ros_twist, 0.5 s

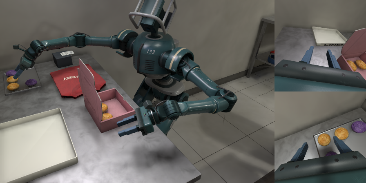R 681 -492 964, 65 -30 -70, -42 -91 0, 86. L 576 324 1003, 77 -55 -33, -58 -81 1, 45. Base. Camera 978 815 1596, -59 -59 -55, -71 70 1

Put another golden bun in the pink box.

right_twist: {linear: {x: 0.042, y: -0.043, z: -0.062}, angular: {x: -0.01, y: -0.02, z: -0.04}}
right_gripper: {position: 0.086}
left_twist: {linear: {x: 0.000, y: 0.000, z: 0.000}, angular: {x: 0.00, y: 0.00, z: 0.00}}
left_gripper: {position: 0.045}
cmd_vel: {linear: {x: 0.000, y: 0.000}, angular: {z: 0.000}}
